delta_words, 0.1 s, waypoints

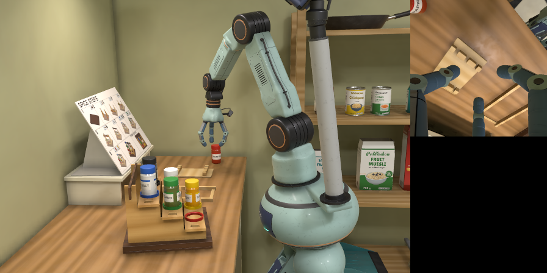R 18 447 1765, -5 100 -1, 8 -1 -100, 61, tips 0 -39 146, 33 19 147, -33 19 147. Base. Camera 1445, -1 23 97, 100 3 0

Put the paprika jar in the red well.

R right 2 down 4 away 35 tipaway 1 cw 3 tipright 1 open 1t500500500i500500500m500500500 B500500500
